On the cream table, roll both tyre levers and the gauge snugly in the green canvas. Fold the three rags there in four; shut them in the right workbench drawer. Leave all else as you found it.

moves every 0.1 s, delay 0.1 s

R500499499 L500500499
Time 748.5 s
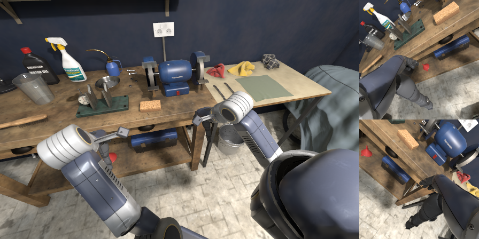C546 R521618350499600500461500592096t515488623i521606624m504606625r487607622l472604602e581617294 L434615320500600500539500408096t515512623i521394624m504394625r487393622l472396602e484615258 E476546

E490499
E465497
L499499498 E432494
E401491
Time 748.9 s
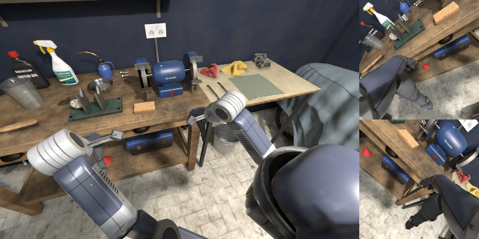C545 R500618352499600500445500584096t515488623i521606624m504606625r487607622l472604602e569618308 L419615307500600500555500416096t515512623i521394624m504394625r487393622l472396602e479615256 E466545

E384489
E385490
E403491
E436494
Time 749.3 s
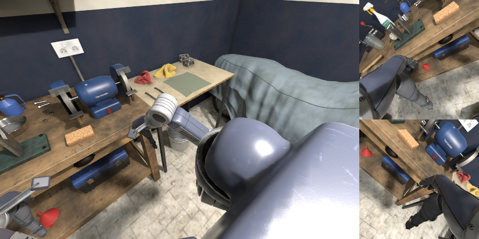C542 R445619340500600500413500550096t515488623i521606624m504606625r487607622l472604602e526618333 L393616264500600500587500450096t515512623i521394624m504394625r487393622l472396602e470616245 E439542

R500499498
hold
hold
hold
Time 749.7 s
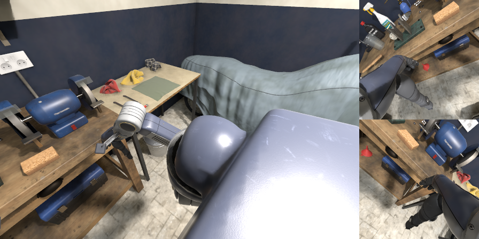C542 R437619336500600500410500543096t515488623i521606624m504606625r487607622l472604602e519619335 L391616256500600500590500457096t515512623i521394624m504394625r487393622l472396602e469616243 E435542

hold
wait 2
B501495499
B503485497
B505473496
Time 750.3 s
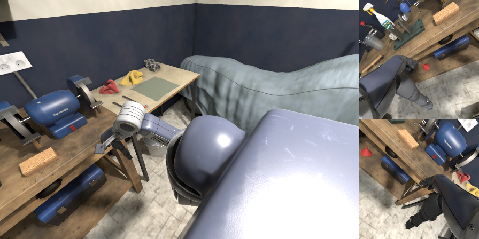C542 R437619336500600500410500543096t515488623i521606624m504606625r487607622l472604602e519619336 L391616257500600500590500457096t515512623i521394624m504394625r487393622l472396602e470616245 E435542

B507461494
B509452492
B511447491
B511444491
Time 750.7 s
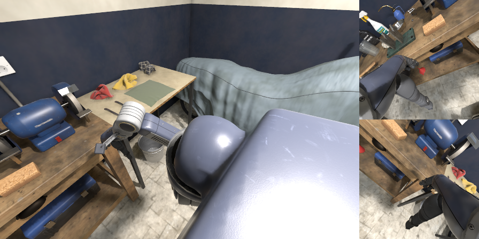C542 R436619336500600500410500543096t515488623i521606624m504606625r487607622l472604602e519619335 L391616256500600500590500457096t515512623i521394624m504394625r487393622l472396602e469616243 E435542

B511444491
B510447491
B509453491
B507461493
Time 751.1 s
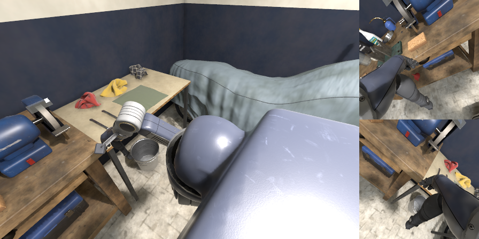C542 R436620335499600499410500543096t515488623i521606624m504606625r487607622l472604602e517618331 L391616256500600499590500457096t515512623i521394624m504394625r487393622l472396602e469616240 E435542

B505471495
B503483497
hold
hold
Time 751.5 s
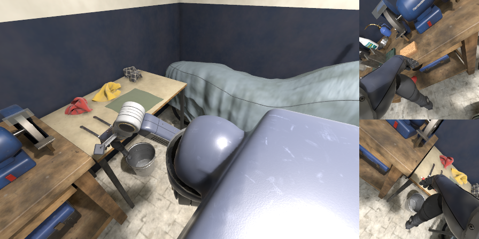C542 R436619335499600499410500543096t515488623i521606624m504606625r487607622l472604602e518618333 L391616255500600499590500457096t515512623i521394624m504394625r487393622l472396602e469616242 E435542

B500500500
R501500500 B501498500
B501496500
B501495499
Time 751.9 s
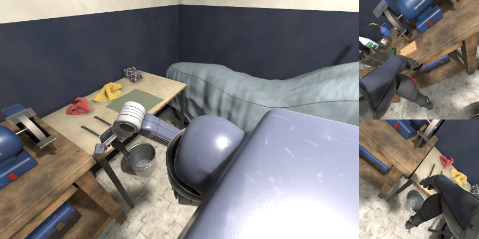C542 R437620336500600500410500543096t515488623i521606624m504606625r487607622l472604602e519619334 L391616256500600500590500457096t515512623i521394624m504394625r487393622l472396602e469616243 E435542

B501494499
B501494499
B501493499
B501493499
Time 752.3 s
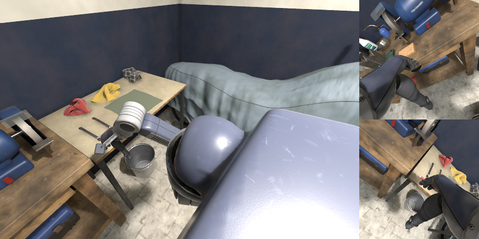C542 R437619336500600500410500543096t515488623i521606624m504606625r487607622l472604602e519619335 L391616256500600500590500457096t515512623i521394624m504394625r487393622l472396602e469616243 E435542

B502492499
B502492499
B502491498
B502490498
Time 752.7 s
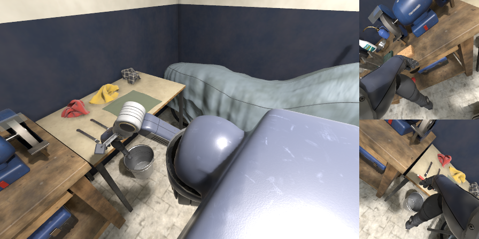C542 R437620336500600500410500543096t515488623i521606624m504606625r487607622l472604602e519619334 L391616256500600500590500457096t515512623i521394624m504394625r487393622l472396602e469616243 E435542

B502490498
B502490499
B502490499
B502490498
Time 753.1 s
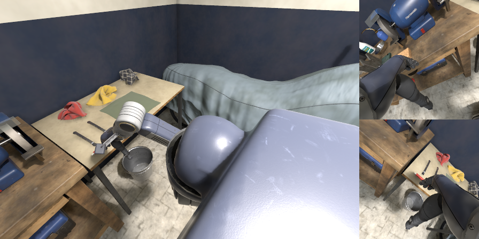C542 R437620336500600500410500543096t515488623i521606624m504606625r487607622l472604602e519619334 L391616256500600500590500457096t515512623i521394624m504394625r487393622l472396602e469616243 E435542

B502490498
B502489498
B502489498
B502490498
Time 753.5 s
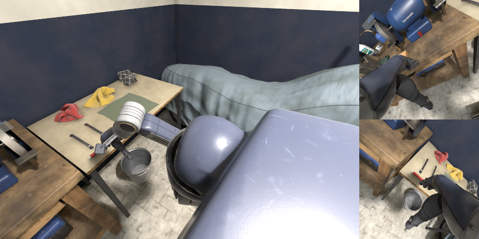C542 R437620336500600500410500543096t515488623i521606624m504606625r487607622l472604602e518619334 L391616256500600500590500457096t515512623i521394624m504394625r487393622l472396602e469616242 E435542

B502490499
B502490499
B502491498
B501492498
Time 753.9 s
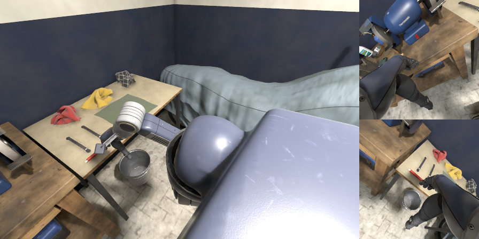C542 R437620336500600500410500543096t515488623i521606624m504606625r487607622l472604602e518619334 L391616256500600500590500457096t515512623i521394624m504394625r487393622l472396602e469616242 E435542

B501492499
B502492499
B502493499
B501494499
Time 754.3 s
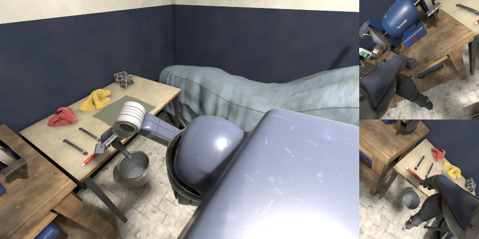C542 R437619336500600500410500543096t515488623i521606624m504606625r487607622l472604602e519619334 L391616256500600500590500457096t515512623i521394624m504394625r487393622l472396602e469616243 E435542

L500500499 B501495499
B501496499
B500497499
B500497500
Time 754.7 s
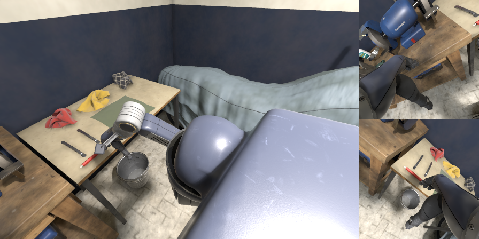C542 R437620336500600500410500543096t515488623i521606624m504606625r487607622l472604602e519619334 L391616256500600500590500457096t515512623i521394624m504394625r487393622l472396602e469616243 E435542

hold
hold
hold
hold
hold
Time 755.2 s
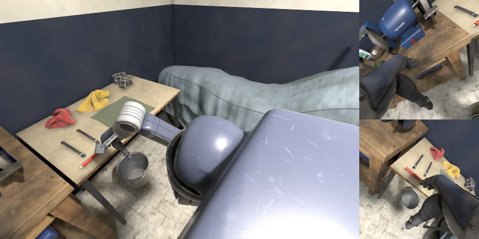C542 R437619336500600500410500543096t515488623i521606624m504606625r487607622l472604602e519619334 L391616256500600500590500457096t515512623i521394624m504394625r487393622l472396602e470616243 E435542

hold
hold
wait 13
B502495500
B506489500
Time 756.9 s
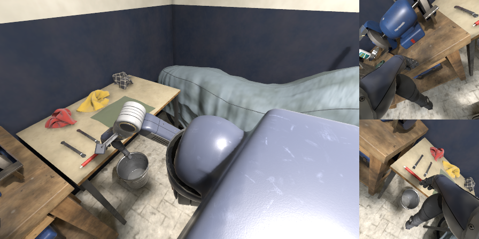C542 R437619336500600500410500543096t515488623i521606624m504606625r487607622l472604602e519619335 L391616256500600500590500457096t515512623i521394624m504394625r487393622l472396602e470616244 E435542

B510482500
B513475500
B516468501
B520463501
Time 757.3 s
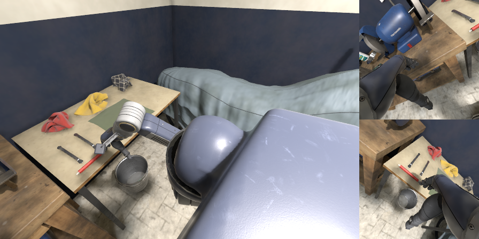C542 R437619336500600500410500543096t515488623i521606624m504606625r487607622l472604602e519619333 L391616256500600500590500457096t515512623i521394624m504394625r487393622l472396602e469616241 E435542

B523458500
B525453500
B526449500
B528445500
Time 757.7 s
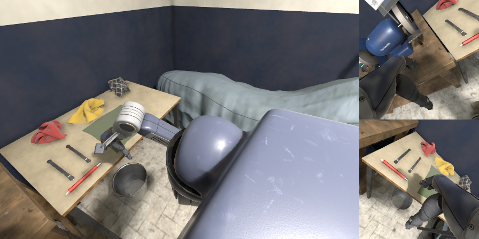C542 R437620336500600500410500543096t515488623i521606624m504606625r487607622l472604602e519619331 L391616256500600500590500457096t515512623i521394624m504394625r487393622l472396602e470616240 E435542

B530442500
B531439501
B532438500
B532437500
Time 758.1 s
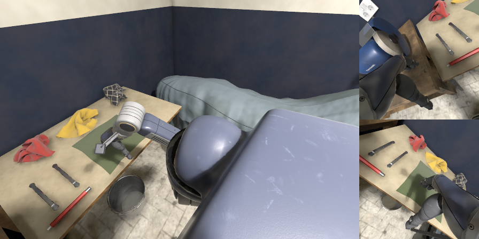C542 R437620336500600500410500543096t515488623i521606624m504606625r487607622l472604602e519619335 L391616256500600500590500457096t515512623i521394624m504394625r487393622l472396602e469616243 E435542

B532437500
B532437501
B531439500
B529442500
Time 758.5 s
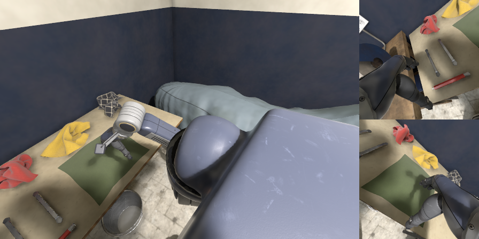C542 R437620336500600500410500543096t515488623i521606624m504606625r487607622l472604602e519619330 L391616256500600500590499457096t515512623i521394624m504394625r487393622l472396602e470616239 E435542

B528445500
B527448500
B524453500
B521458500
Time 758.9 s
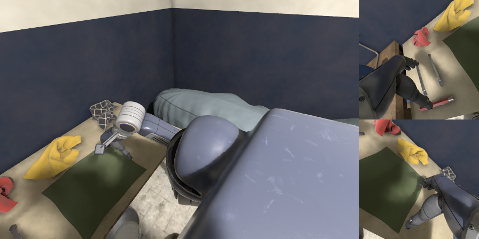C542 R437620335500600500410500543096t515488623i521606624m504606625r487607622l472604602e519619334 L391616256500600500590499457096t515512623i521394624m504394625r487393622l472396602e469616242 E435542

B519463500
B516469500
B512476500
B509482500
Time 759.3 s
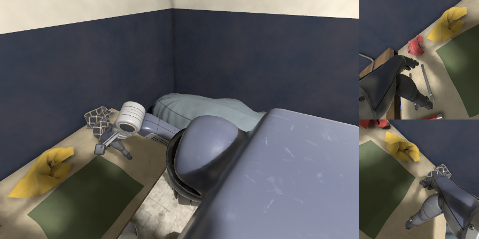C542 R437620335500600499410500543096t515488623i521606624m504606625r487607622l472604602e519619332 L391616255500600499590499457096t515512623i521394624m504394625r487393622l472396602e469616241 E435542

B506489500
hold
hold
hold
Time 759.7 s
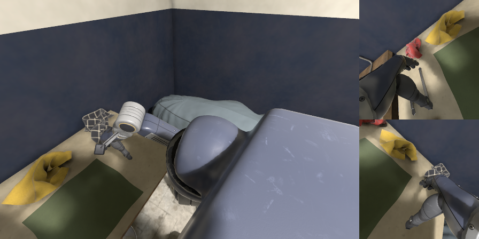C542 R437619335500600500410500543096t515488623i521606624m504606625r487607622l472604602e519619334 L391616256500600500590500457096t515512623i521394624m504394625r487393622l472396602e469616243 E435542

E508501
E529504
E560508
E593512
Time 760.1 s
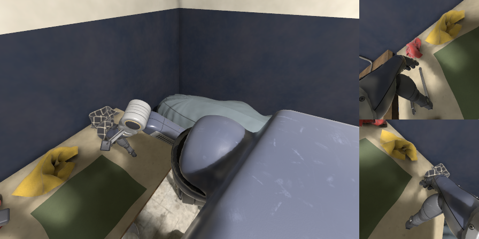C543 R448619342499600500415500552096t515488623i521606624m504606625r487607622l472604602e529618331 L394616267500600500585500448096t515512623i521394624m504394625r487393622l472396602e471616246 E441543

E621516
E638518
E642518
E632517
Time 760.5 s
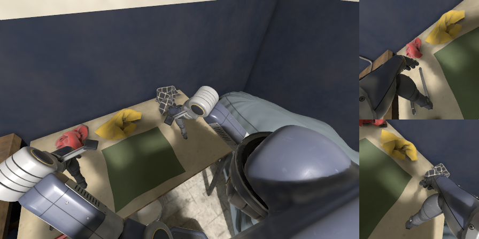C547 R513618351499600500455500589096t515488623i521606624m504606625r487607622l472604602e577617300 L428614316500600500545500411096t515512623i521394624m504394625r487393622l472396602e482614258 E473547

E610514
E578510
hold
hold
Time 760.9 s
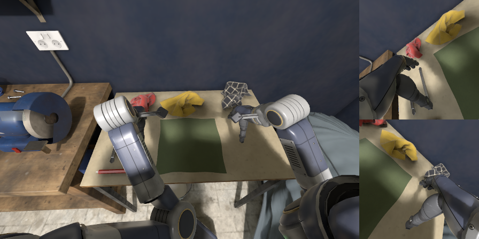C550 R559617335500600500494500600096t515488623i521606624m504606625r487607622l472604602e598616262 L467614337500600500506500400096t515512623i521394624m504394625r487393622l472396602e494613262 E496550

hold
hold
hold
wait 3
Li499500500m500513500r500505501
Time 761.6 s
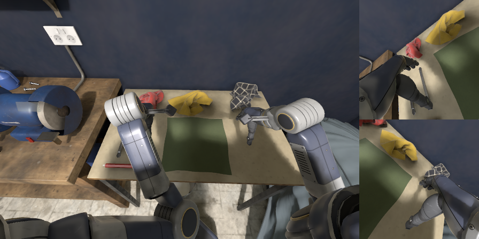C550 R560617334500600500495500600096t515488623i521606624m504606625r487607622l472604602e598616261 L469614337500600500504500400096t515512623i521394624m504394625r487393622l472396602e494613262 E497550

Li496500500m500539491r500528499l501515506
Li495500500m501556468r501560478l505546502
Li495500500m502547454r502559452l507563478
Lm502523460r504535447l506547454
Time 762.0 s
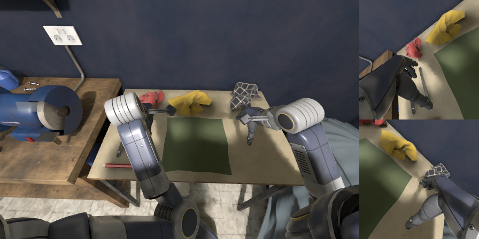C550 R560617334500600500495500600096t515488623i521606624m504606625r487607622l472604602e598616261 L469614337500600500504500400075t515512623i516395624m505450596r488452600l475442604e494613262 E497550

Lr502508466l504519457
Lm500501493l500501478
Ll501500496
Lm500500499r500500499l500500498
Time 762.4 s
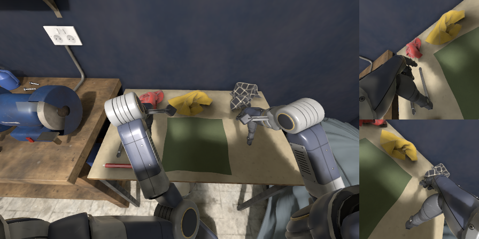C550 R560617334500600500495500600096t515488623i521606624m504606625r487607622l472604602e598616261 L469614337500600500504500400072t515512623i515395624m506456575r490460567l479462562e494613262 E497550

L498501500500498500500t500494502i500512502
L495505501500491500500t500488501i500517498l500499498
L493509503500486500500t500489501i500516496
L493510504500484500500t500490499i500512487
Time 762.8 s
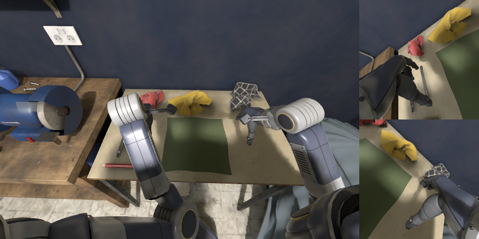C550 R560617334500600500495500600096t515488623i521606624m504606625r487607622l472604602e598616261 L467616338500600499516499401053t515502625i515412623m506456574r490460566l479461560e493615260 E497550

L493509504500484500500t500491495i501512485
L492509504501484500500t500489489i502511488
L492510503501484500500t501488484i502510495
L492510503500484500500t501490487i501508499
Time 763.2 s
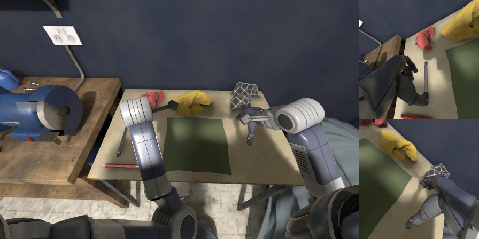C550 R560617334500600500495500600096t515488623i521606624m504606625r487607622l472604602e598616261 L464621340500600500543500410030t516486612i517427608m506456574r490460566l479461560e492616258 E497550

L493509504500484500500t500489492
L493509504500484500500t500490497e502498500
L493510504500484500500t500497499i501504499l500500499e503497500
L493510504500485500500t500503500i500501500
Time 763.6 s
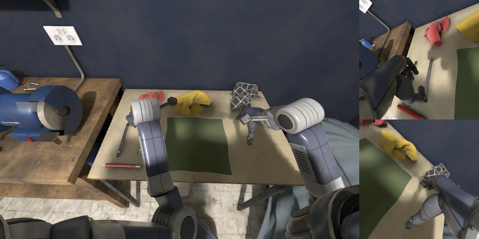C550 R560617334500600500495500600096t515488623i521606624m504606625r487607622l472604602e598616261 L461625343500600499563499423018t516477607i518433607m506456574r490460566l479461560e493616258 E497550

L492510503500485500500t501500500
L492509503500484500500t500498499i500501499
L492509504501484500500t501491498i501507497m500500497r500500498l501500498
L492510504501484501500t500498500i500499500m500501500r499500500l500500501
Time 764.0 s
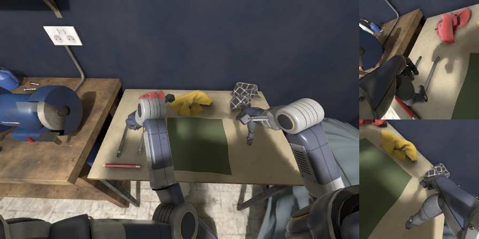C550 R560617334500600500495500600096t515488623i521606624m504606625r487607622l472604602e598616261 L458629344500600500578500437016t517476606i518435606m506456574r490460566l479461559e493615260 E497550

L492510503500484500500t500499500m500500501r500500501l500500501
L492509504500484500500t500501501r500500501
L492509504500484500500
L493510504500484500500
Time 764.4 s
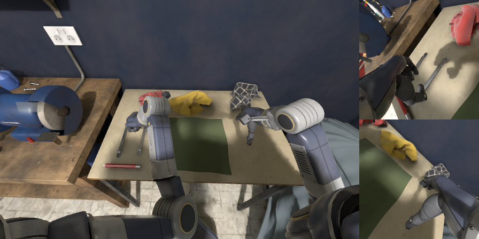C550 R560617334500600500495500600096t515488623i521606624m504606625r487607622l472604602e598616261 L455634347500600500591500458016t517475606i517432607m506456575r490460566l478461560e493613264 E497550

L493510503500484500500
L492509503500484500500
L492509504500485500500e502491514
L493510504500485500500
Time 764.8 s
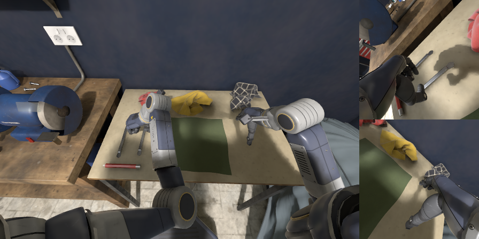C550 R560617334500600500495500600096t515488623i521606624m504606625r487607622l472604602e598616261 L452638348500600500598500481016t517474607i517432607m506456575r490460566l478461560e493610269 E497550

L494508503501487500500
L496504501501493500500
L498500499500498500500
L499499499
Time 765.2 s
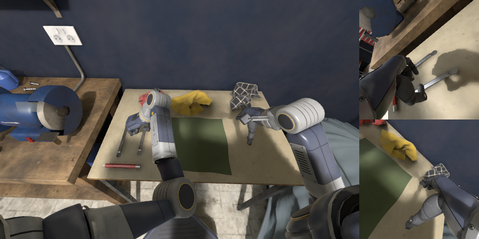C550 R560617334500600500495500600096t515488623i521606624m504606625r487607622l472604602e598616261 L451640349500600500600500494016t517474607i517432607m506456575r490460566l478461560e493609272 E497550

hold
L500503499
L501512498500500499500
L501519497
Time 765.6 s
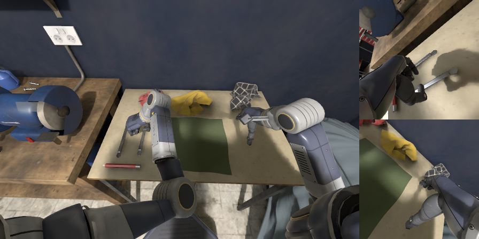C550 R560617334500600500495500600096t515488623i521606624m504606625r487607622l472604602e598616261 L451644349500600500600500494016t517474607i517432607m506456575r490460566l478461560e492610272 E497550

L501521497
L501519498
L500514498
L500509499
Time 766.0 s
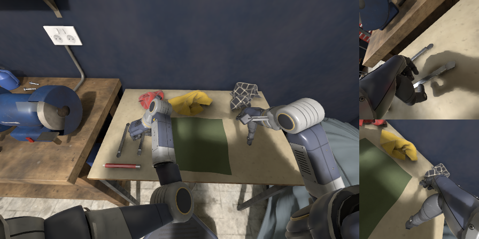C550 R560617334500600500495500600096t515488623i521606624m504606625r487607622l472604602e598616261 L452651349500600500600500494016t517474607i517432607m506456575r490460566l478461560e491613270 E497550

hold
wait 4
L499499499
hold
L499499498
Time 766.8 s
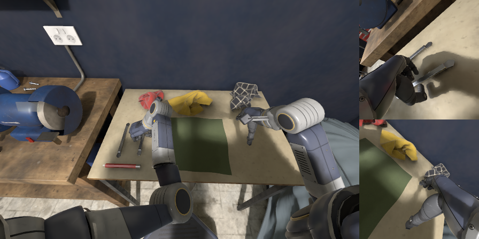C550 R560617334500600500495500600096t515488623i521606624m504606625r487607622l472604602e598616261 L452652349500600500600500494016t517474607i517432607m506456575r490460566l478461560e490613270 E497550

hold
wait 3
L499500500
hold
L499500499
